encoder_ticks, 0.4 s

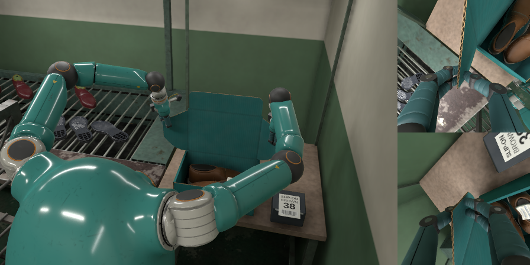R joints 82 50 -47 58 -116 86 41, 678 -327 1007, 34 -7 -94, -88 33 -34, 0, tips 0 -9 144, 12 7 145, -12 9 146. L joints 113 48 -97 86 -87 67 -75, 592 112 1024, 35 1 -94, -68 -68 -26, 0, tips 0 6 143, 12 -8 145, -12 -10 146. Torso joints 478. Base. Camera -460 -444 1756, 78 31 -55, 38 -93 1
2979,2615,1515,2708,729,3025,2515,0,0,-9,144,12,7,145,-12,9,146,3337,2598,942,3023,1058,2805,1189,0,0,6,143,12,-8,145,-12,-10,146,478,0,0,2048

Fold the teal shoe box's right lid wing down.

2937,2616,1573,2798,719,3106,2847,0,0,4,138,12,-1,141,-12,-2,141,3362,2528,930,2985,1115,2862,1472,0,0,-5,138,12,1,141,-12,4,140,479,0,0,2048
